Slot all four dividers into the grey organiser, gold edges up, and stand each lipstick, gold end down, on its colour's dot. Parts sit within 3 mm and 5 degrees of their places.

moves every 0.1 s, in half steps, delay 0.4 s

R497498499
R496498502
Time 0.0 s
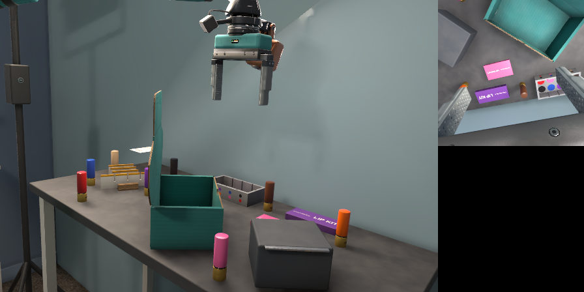C511 R513511434500600500425500566110

hold
R495496503 B500499500
R493496503 B500497500
R493496503 B500497500
R491498504 B500496500
R488498508 B500496500
R488498508 B500495500
R487496510 B500495500
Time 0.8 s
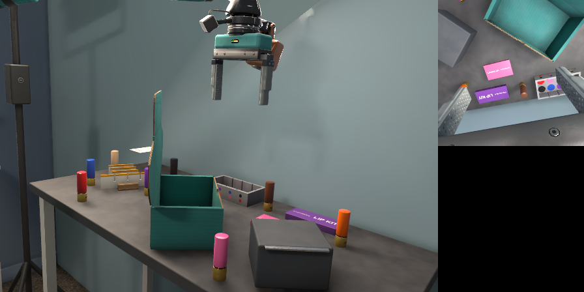C511 R513511434500600500425500566110

R485496511 B500494500
R484496512 B500493500
R482498513 B500492500
R482498513 B500492500
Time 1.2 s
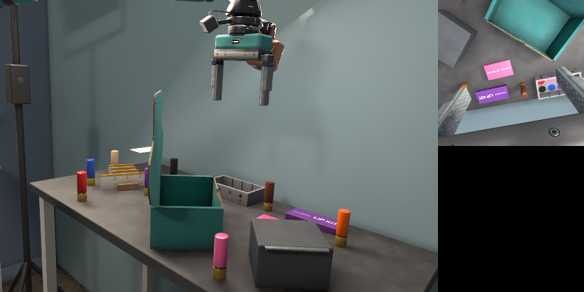C511 R513511434500600500425500566110

R480498514 B500491500
R479498516 B500490500
R477498517 B500490500
R476498520 B500490500
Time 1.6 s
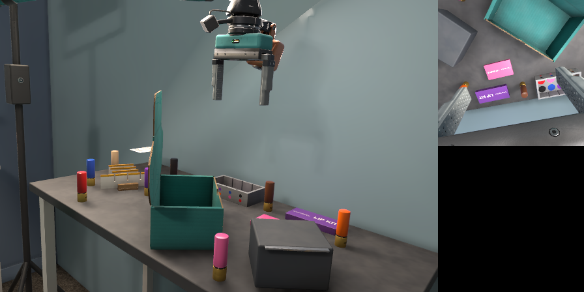C511 R513511434500600500425500566110

R474496521 B500489500
R474496521 B500488500
R474496521 B500488500
R473496522 B500487500
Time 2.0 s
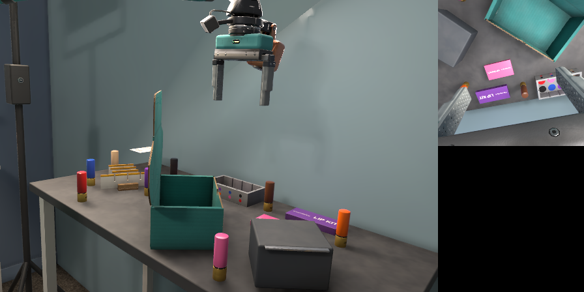C511 R513511434500600500425500566110

R471498522 B500487501
R471498522 B500486501
R470498525 B500486500
R470496525 B500485500
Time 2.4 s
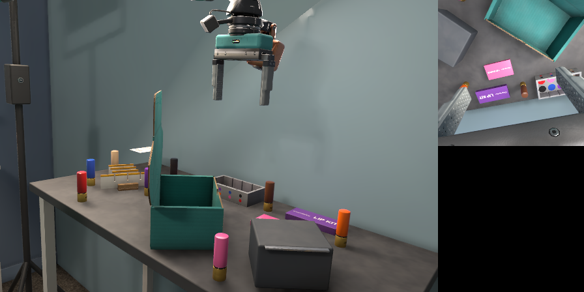C511 R513511434500600500425500566110

R468498526 B500485500
R466498527 B500485500
R464498528 B500485500
R465496529 B500484500
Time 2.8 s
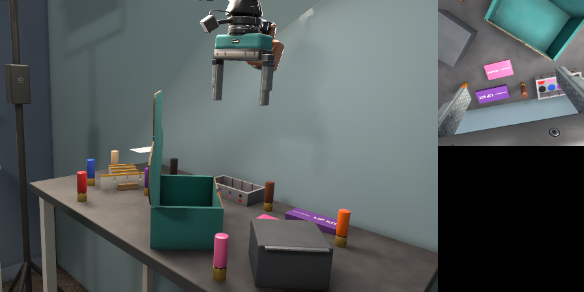C511 R513511434500600500425500566110

R467498529 B500483500
R467498529 B500483500
R465498529 B500483500
R463496530 B500483500
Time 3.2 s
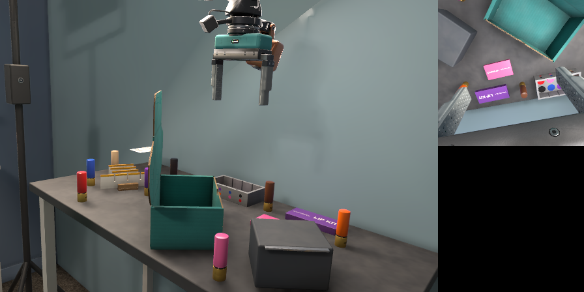C511 R513511434500600500425500566110

R463496530 B500483500
R463498530 B500483500
R462498531 B500482500
R463498530 B500482501
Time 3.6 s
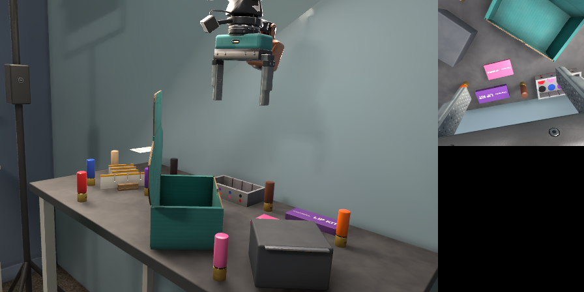C511 R513511434500600500425500566110

R463498530 B500482501
R462498531 B500482500
R462498531 B500482500
R462498531 B500482500
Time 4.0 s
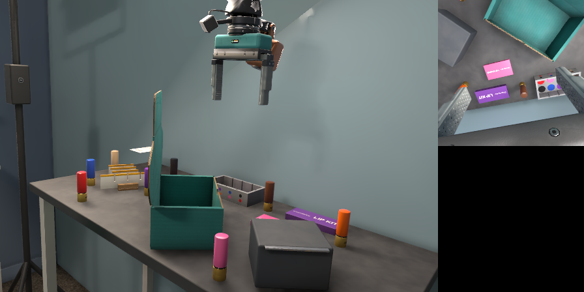C511 R513511434500600500425500566110

R462498531 B500482500
R462498531 B500482500
R463498530 B500482500
R463498530 B500482500
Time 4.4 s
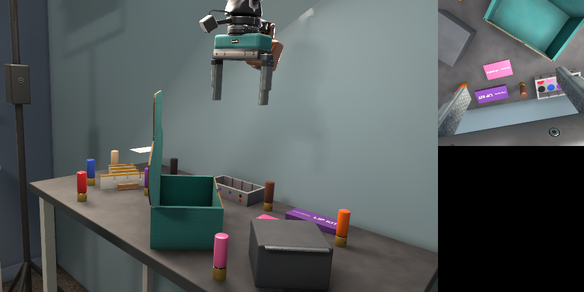C511 R513511435500600500425500566110

R463496530 B500482500
R463496530 B500482500
R463496530 B500483500
R463498530 B500483500
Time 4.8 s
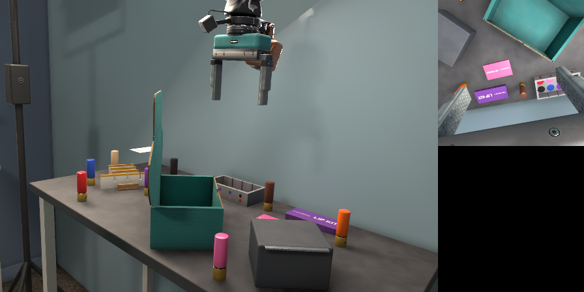C511 R513511435500600500425500566110

R465498529 B500483501
R465498529 B500483501
R466498527 B500484500
R466498527 B500484500
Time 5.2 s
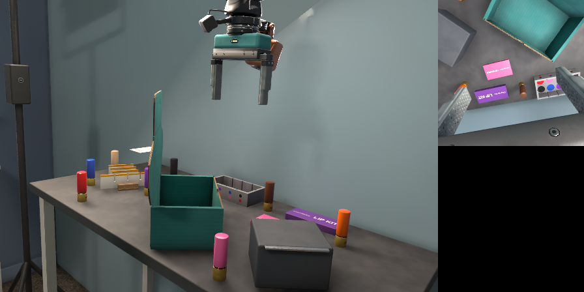C511 R513511435500600500425500566110

R466498527 B500484500
R468498526 B500484500
R468498526 B500485500
R470498525 B500486500
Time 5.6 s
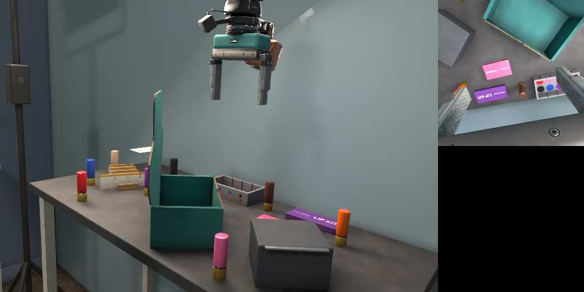C511 R513511435500600500425500566110

R470498525 B500486500
R471498522 B500486500
R471498522 B500486500
R473498522 B500487500
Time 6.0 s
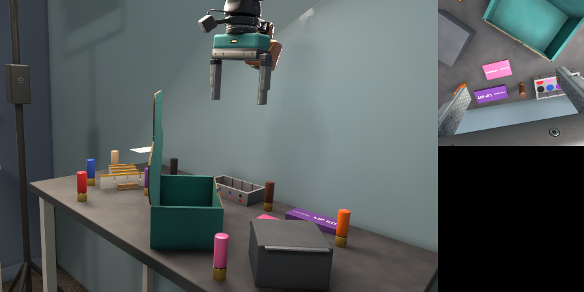C511 R512511435500600500425500566110

R474498521 B500488500
R474498521 B500488500
R476498520 B500489500
R477498517 B500489500
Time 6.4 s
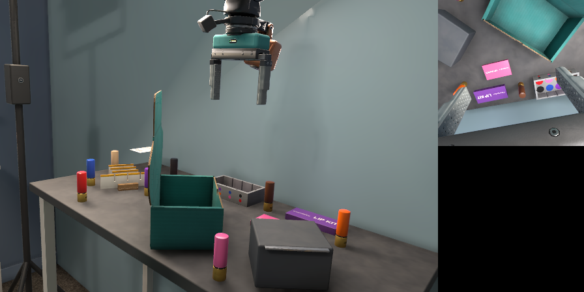C511 R512511435500600500425500566110

R477498517 B500490500
R479498516 B500490501
R480498514 B500491501
R482498513 B500492500
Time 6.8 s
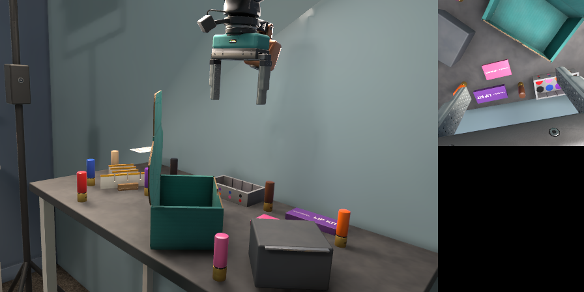C511 R512511435500600500425500566110

R484498512 B500493500
R484498512 B500493500
R485498511 B500493500
R486498509 B500494500
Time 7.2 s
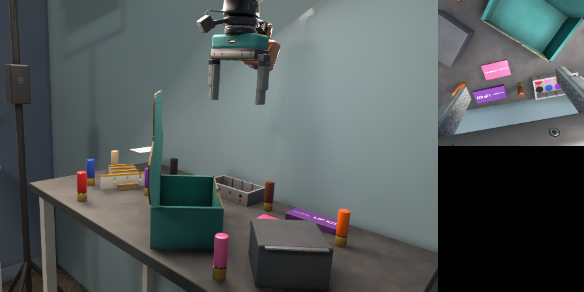C511 R512511436500600500424500566110

R488498508 B500495500
R490498507 B500496500
R492498506 B500496500
R493498503
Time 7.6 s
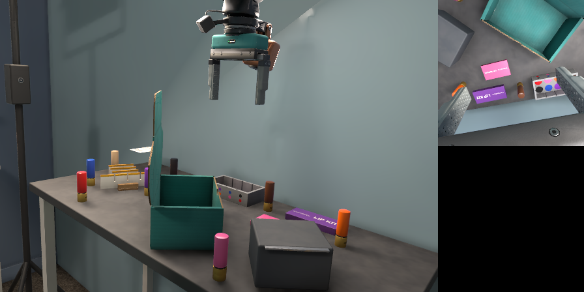C511 R512511436500600500425500566110

R495498503 B500498500
R494498501
R496498500 B500499500
hold
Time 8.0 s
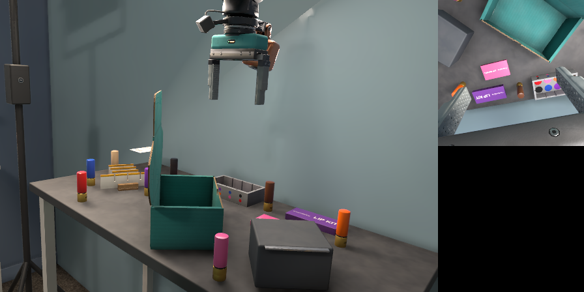C511 R511511436500600500424500566110

hold
R498504505500494500460
R499514512500486500460
R498528525500474500460
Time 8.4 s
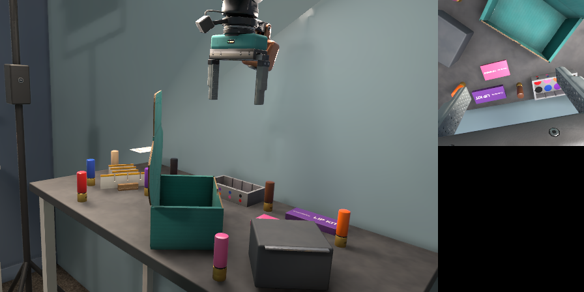C511 R511511436500600500424500566110

R497540537500464500460
R497548546500456500460
R497552550501454502500
R495554551501452502500
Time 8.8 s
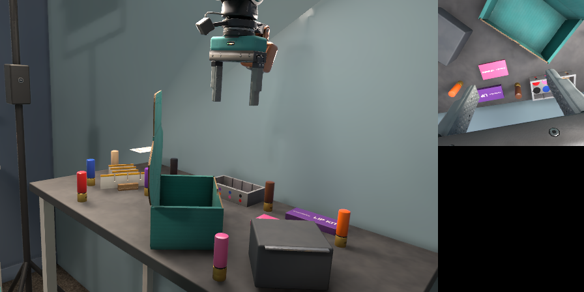C511 R511512437500600500422500562076

R495554551503452501500
R494554549502452499500
R497554550502452499500
R497554550500452500500
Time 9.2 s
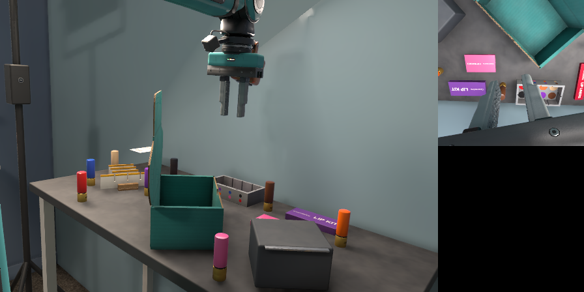C511 R511520445500600500409500542028

R497554550500452500500
R497554550500452500500
R494552549502450499500
R494552549503450501500
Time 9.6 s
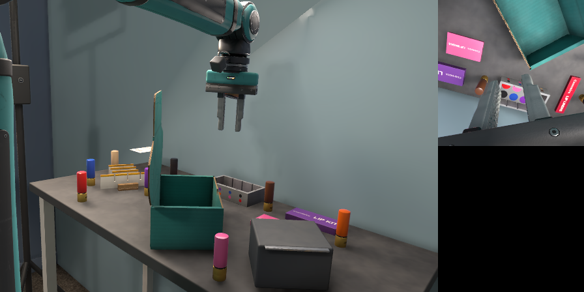C511 R510529453500600500401500516028

R497552550501452502500
R497550550500452500500
R497548550500452500500
R497544550502452499500
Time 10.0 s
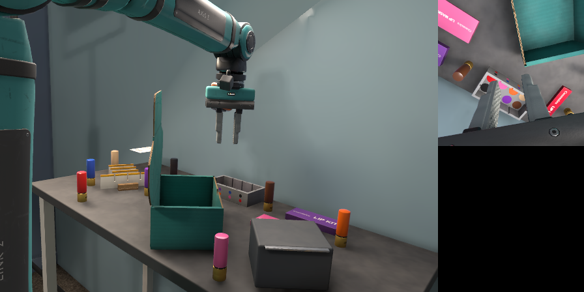C511 R509538462500600500401500488028

R497544550500452500500
R497544550500452500500
R497548550500452500500
R497550546501456502500
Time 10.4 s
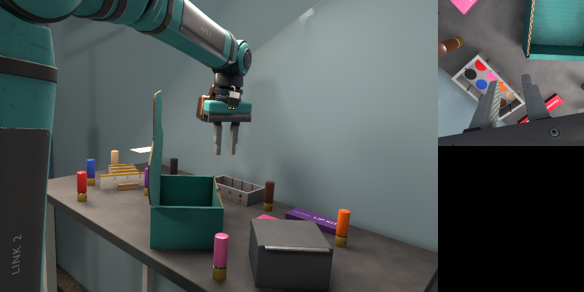C511 R509547470500600500408500461028

R498550538501462502500
R497542528503472501500
R497532517502480499500
hold
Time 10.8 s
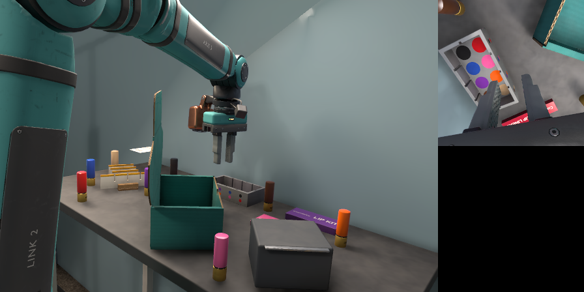C511 R508555479500600499422500438028

R499506503
R500500500
hold
hold
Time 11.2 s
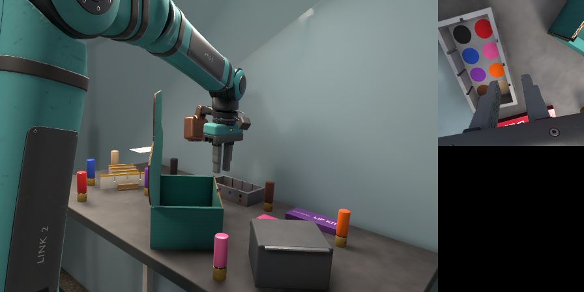C511 R508562484500600500433500426028

hold
R501496497
R501494497
R500494496
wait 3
R503508501
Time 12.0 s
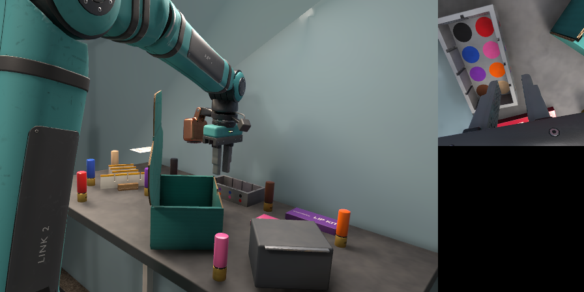C511 R508562484500600500434500425028

R504522505
R504540505
R503554503
R502554499
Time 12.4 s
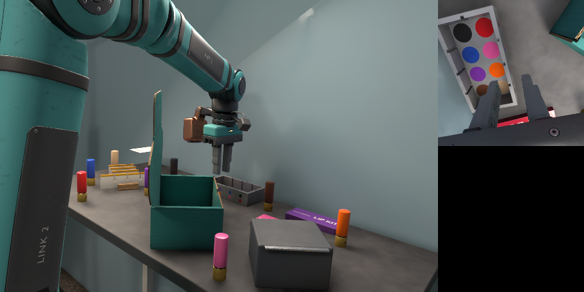C511 R508562484500600500434500425028

R501550497
R501536497
R499524498
hold
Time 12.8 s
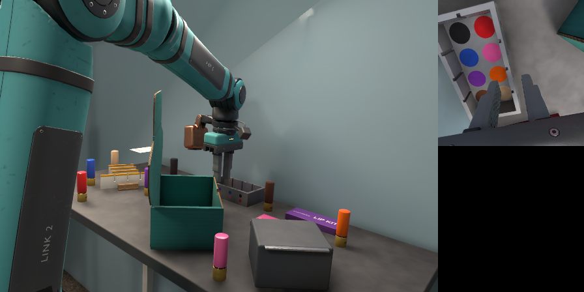C511 R508569485500600500434500425028

hold
hold
R501498497500500500478
hold
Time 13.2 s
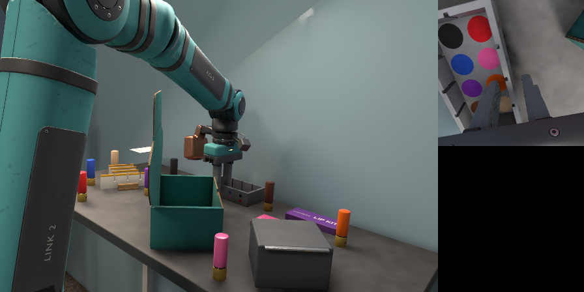C511 R508575485500600500434500425028

hold
hold
hold
hold
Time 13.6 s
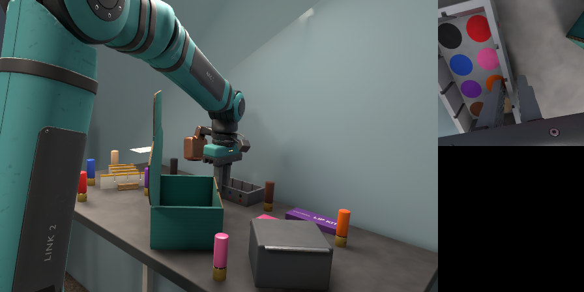C511 R508576485500600500434500425008

R495498494
R490498489500502500500
R479498479
R472498473500504500500
R468498469500504500500
R468498469500506500500
R475498474
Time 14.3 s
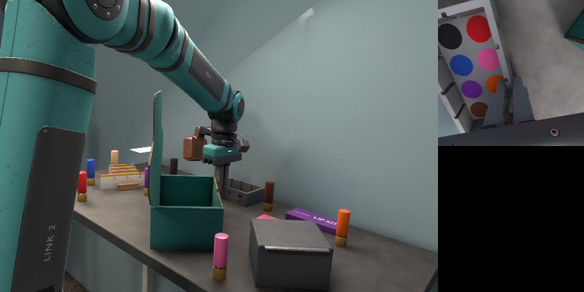C511 R508576484500600500433500426007

R483498482
R490498489
hold
hold
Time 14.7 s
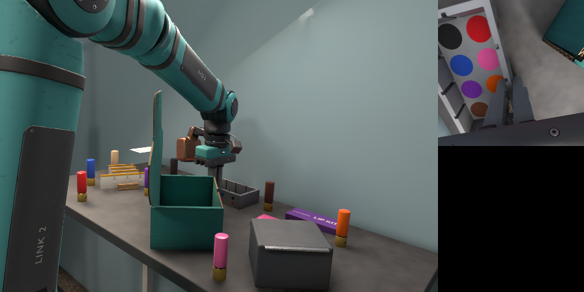C511 R503576479500600500431500427007

hold
R498498496500500500515
hold
hold
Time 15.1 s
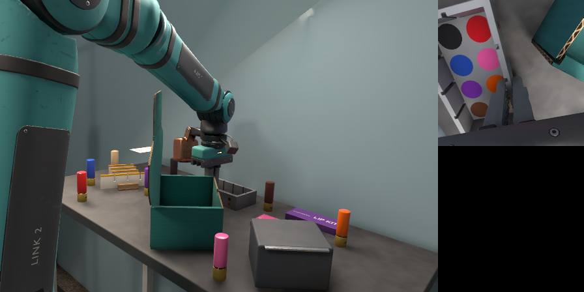C511 R501576478500600500431500428007

hold
R501494497
R501478497
R499458498
R494428501501498502500
R485404505502494504500
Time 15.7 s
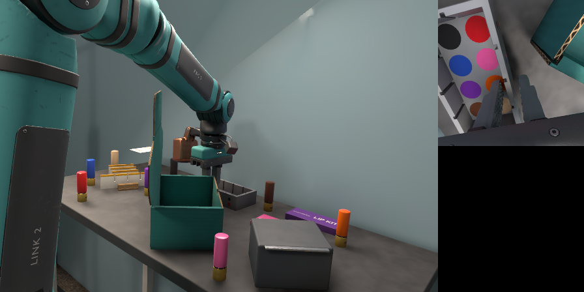C511 R501576478500600500431500428022

R467396515504486505500
R449402524505476506500
R435422530505466506500
R428440536505458506500
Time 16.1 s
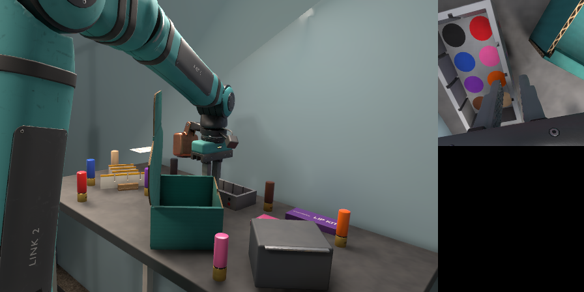C511 R501570478500600500431500428022

R428458536503454505500
R432468534502452504500
R433478531501450502500
R434482529500450500500
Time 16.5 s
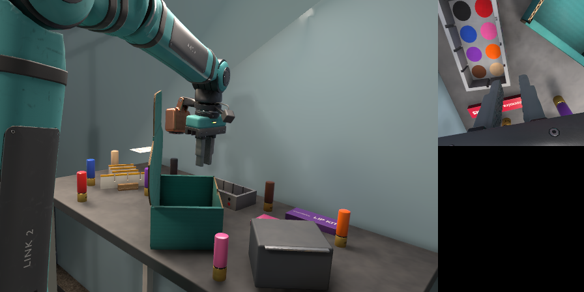C511 R494555481497600502439500420022

R430484526500450500500
R424488522499452498500
R416492515501452497500
R411498508501452497500
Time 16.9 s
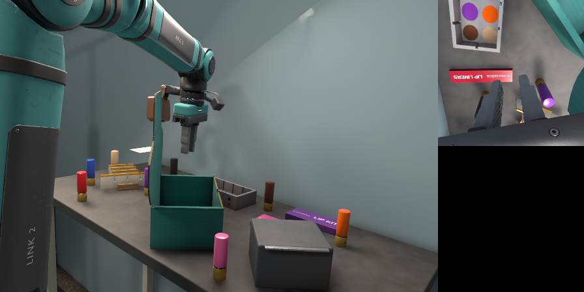C511 R483549487494600502463500407022

R409508505501452497500
R409520505501452497500
R412532506500452496500
R418540503500452496500
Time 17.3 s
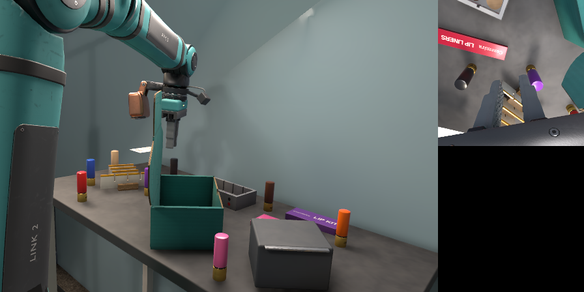C511 R470548491495600500490500401022

R427542503501456497500
R436538501501462497500
R451528499502470499500
R466518498502480499500
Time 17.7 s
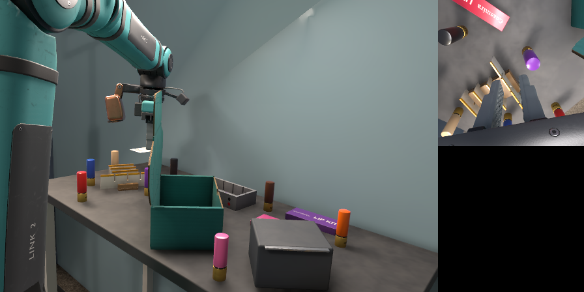C511 R456550492497600500517500401022

hold
hold
hold
hold
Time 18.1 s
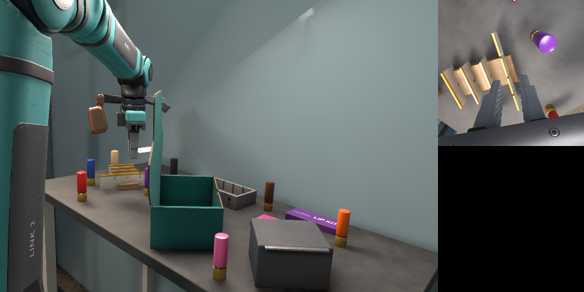C511 R445557493500600500539500408022

R497510499
R496526502
R496546502
R496560502500502500500
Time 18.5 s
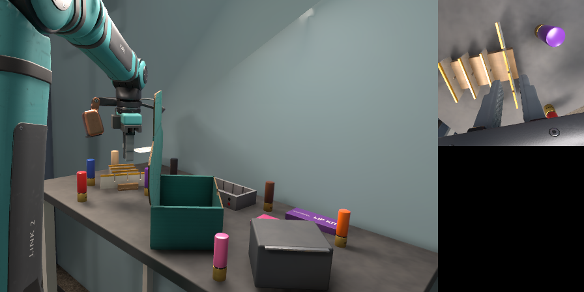C511 R442558492500600500543500410022

R497560499
R497554499
R499540498
R499526498
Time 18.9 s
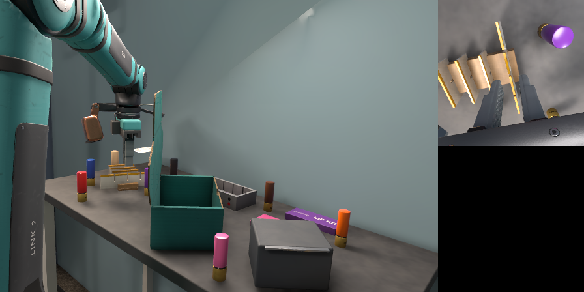C511 R442564493500600500543500410022

R501514497
hold
hold
R499498498500500500478
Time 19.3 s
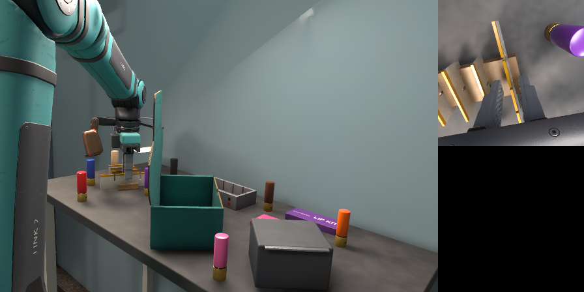C511 R442572493500600500542500409022

hold
hold
hold
hold
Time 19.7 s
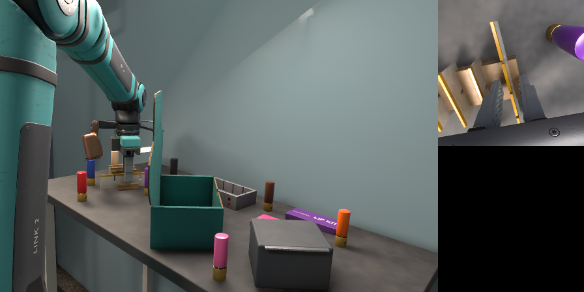C511 R442574493500600500542500409022

hold
R501478497
R503458497
R511430499502508499500
R522414501501516497500
R541412503501528497500
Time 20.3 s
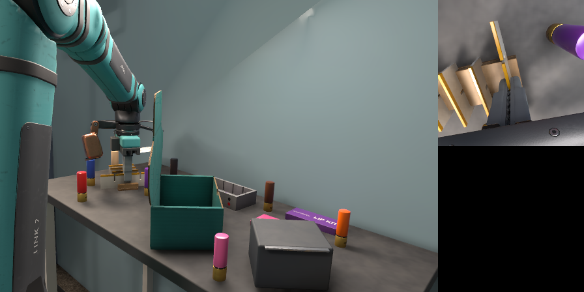C511 R442574493500600500542500409002

R559418503502538495500
R577432504502546495500
R589444501502548495500
R604454496500550496500
